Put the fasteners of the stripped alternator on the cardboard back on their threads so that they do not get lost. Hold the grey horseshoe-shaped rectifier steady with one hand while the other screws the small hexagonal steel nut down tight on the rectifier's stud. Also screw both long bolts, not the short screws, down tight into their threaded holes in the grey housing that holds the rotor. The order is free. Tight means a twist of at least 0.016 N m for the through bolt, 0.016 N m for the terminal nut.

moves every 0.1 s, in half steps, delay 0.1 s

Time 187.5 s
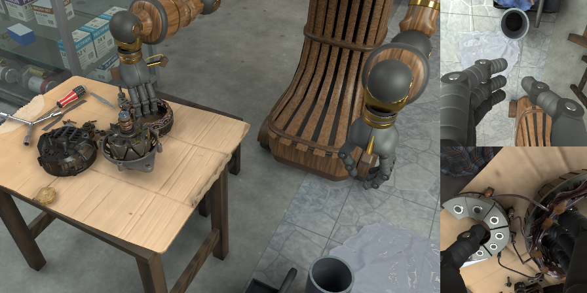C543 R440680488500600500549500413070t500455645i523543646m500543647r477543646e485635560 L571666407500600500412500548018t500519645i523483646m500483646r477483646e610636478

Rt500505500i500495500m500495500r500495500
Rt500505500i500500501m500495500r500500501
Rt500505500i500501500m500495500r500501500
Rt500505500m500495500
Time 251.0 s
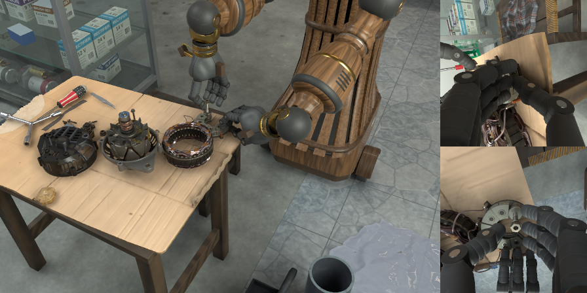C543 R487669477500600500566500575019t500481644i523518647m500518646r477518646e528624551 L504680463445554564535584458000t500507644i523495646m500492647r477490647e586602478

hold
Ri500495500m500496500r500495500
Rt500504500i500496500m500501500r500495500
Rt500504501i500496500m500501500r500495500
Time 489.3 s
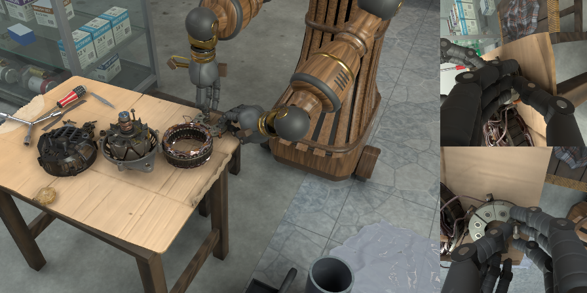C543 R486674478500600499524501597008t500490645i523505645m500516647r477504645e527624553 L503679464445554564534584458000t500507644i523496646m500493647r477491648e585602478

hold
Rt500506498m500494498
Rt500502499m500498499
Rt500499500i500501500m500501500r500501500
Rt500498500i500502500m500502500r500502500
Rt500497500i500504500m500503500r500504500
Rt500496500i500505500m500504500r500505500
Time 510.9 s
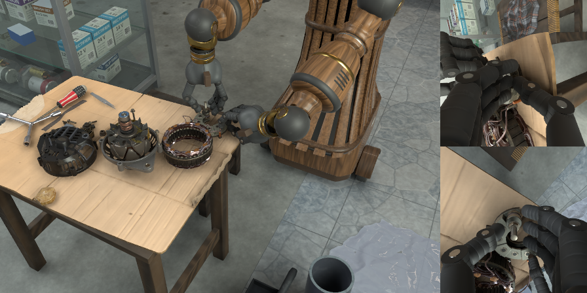C543 R486674478500600500597500525022t500480645i523519646m500520647r477519647e527624553 L503679463445554564534584458000t500507644i523496646m500493647r477492648e585602478

hold
R500500500500500500500
R500500500
hold
Rt500505500i500495500m500494499r500494500
hold
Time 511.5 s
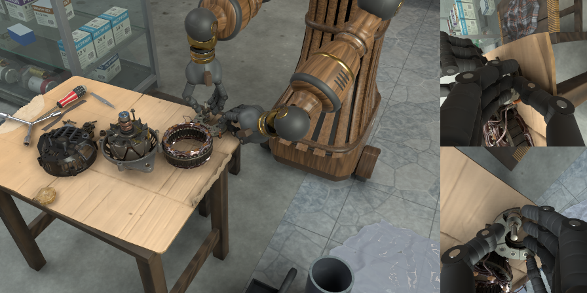C543 R486674478500600500596500527022t500480645i523519646m500519647r477519647e527624553 L503679463445554564534584458000t500507644i523496646m500493647r477492648e585602478

Rt500505500i500495500m500494500r500494500
Rt500505500i500495500m500495500r500494500
Rt500505500i500495500m500495500r500494500
Rt500505500i500495500m500500499r500494500
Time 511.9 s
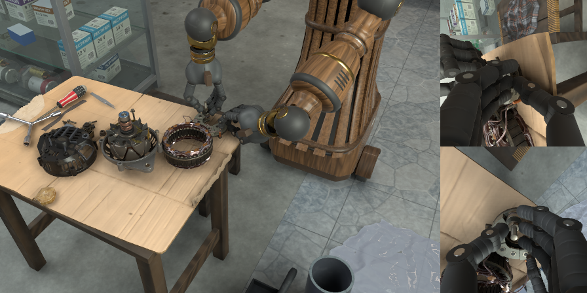C543 R486674478500600500596500527010t500485645i523512647m500514647r477511647e527624553 L503679463445554564534584458000t500507644i523496646m500493647r477492648e585602478

Rt500500499i500495500m500500499r500494499
Rt500500499i500495500
Rt500503499i500500499r500499500
Rt500506498i500500499m500497499r500499499
Rt500509497i500499499m500495499r500498499
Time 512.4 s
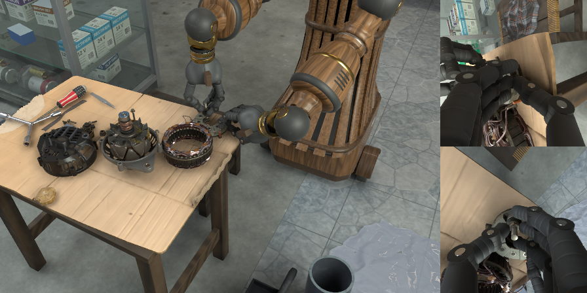C543 R486674478500600500596500527010t500486645i523507646m500514647r477505646e527624553 L503679463445554564534584458000t500507644i523496646m500493647r477492648e585602478

Rt500510496i500497499m500494498r500497498
R500500500500520500500t500508497
R500500500500558500500m500493497
R500500500500588500500m500492497
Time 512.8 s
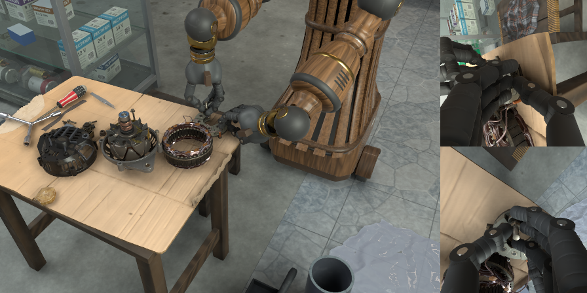C543 R486674478500600500598500520008t500489644i523505645m500515647r477503645e527624553 L503679463445554564534584458000t500507644i523496646m500493647r477492648e585602478

R502500501500598500500
R502500501500598500500
R502500501500598500500
R502500501500598500500
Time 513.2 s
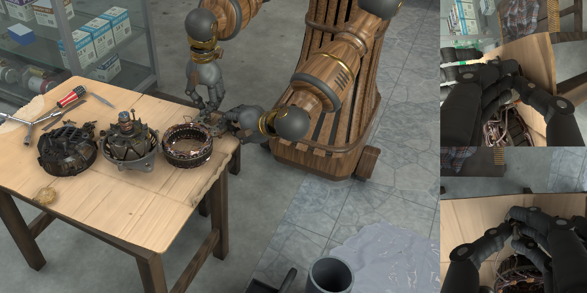C543 R486674478500600500588500452008t500489644i523504645m500515647r477502644e527624553 L503679463445554564534584458000t500507644i523496646m500493647r477492648e585602478

R502500501498598499500
R501500498498598499500
R501500498500598500500
R503500499500598500500
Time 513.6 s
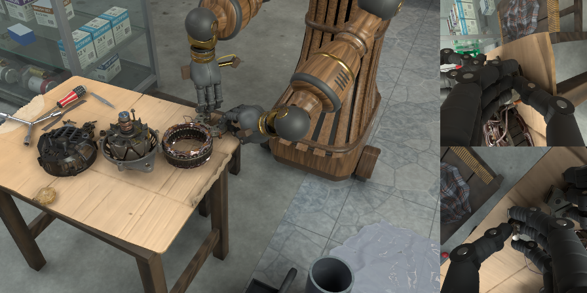C543 R486674479500600500530500405008t500489644i523504645m500515647r477502644e527624554 L503679463445554564534584458000t500507644i523496646m500493647r477492647e586602478

R503500499500598500500
R501500498500600500500
R501500498500600500500
R501500498500598500500
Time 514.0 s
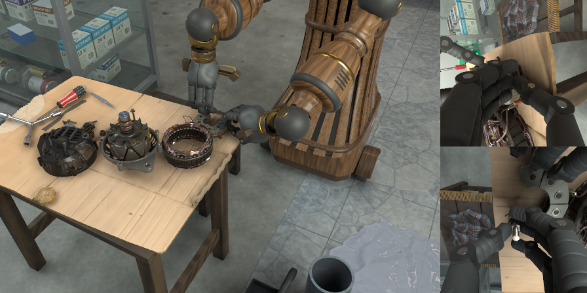C543 R486674479500600500456500410008t500489644i523504645m500515647r477502644e527624554 L503679463445554564534584458000t500507644i523496646m500493647r477492647e586602478

R501500498500598500500
R501500498500598500500
R498500499500598500500
R498500499500598500500
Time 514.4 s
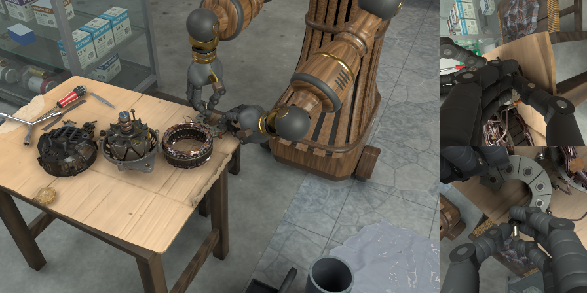C543 R487675478500600500406500465008t500489644i523504645m500515647r477502644e528624553 L503679463445554564534584458000t500507644i523496646m500493647r477492647e586602478

R498500499500598500500
R498500499500598500500
R498500499500598500500
R498500499500598500500
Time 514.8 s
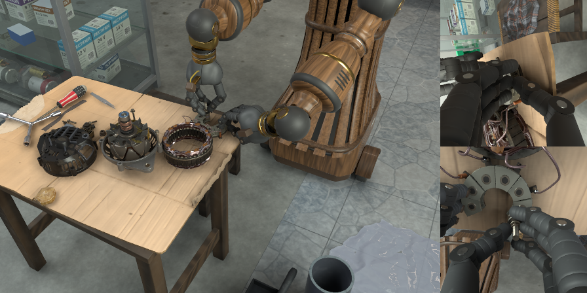C543 R487675478500600500408500539008t500489644i523504645m500515647r477502644e527624553 L503679463445554564534584458000t500507644i523496646m500493647r477492647e586602478

R498500499500600500500
R497500501500600500500
R497500501500598500500
R499500502500598500500
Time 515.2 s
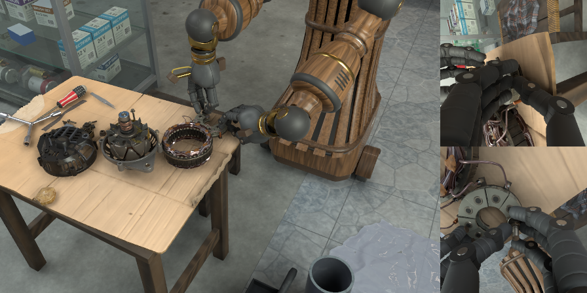C543 R486675478500600500460500592008t500489644i523504645m500515647r477502644e527624553 L503679463445554564534584458000t500507644i523496646m500493647r477492648e586602478

R499500502500596500500t500506498m500492497
R499500502500564500500
R500500500500524500500
hold
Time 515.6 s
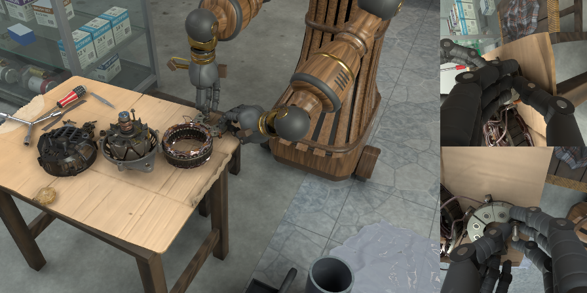C543 R486675478500600500523500597008t500489645i523504645m500515647r477502644e527624553 L503679463445554564534584458000t500507644i523496646m500493647r477492648e585602478

hold
Rt500505498m500493498
Rt500502499m500497499
Rt500499500i500501500m500501500r500501500
Rt500498500i500502500m500502500r500502500
Rt500497500i500504500m500503500r500504500
Rt500496500i500505500m500504500r500505500
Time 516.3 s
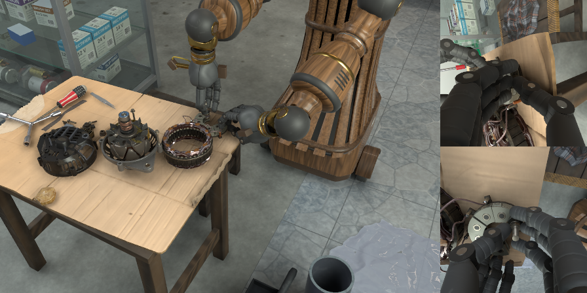C543 R486675478500600500525500597011t500487645i523505645m500516647r477503644e527624553 L503679463445554564534584458000t500507644i523496646m500493647r477492648e585602478

Rt500493500i500511501m500506500r500512501
R500498500i500510501m500503500r500512502
Ri500508501m500499500r500510502
Ri500504501
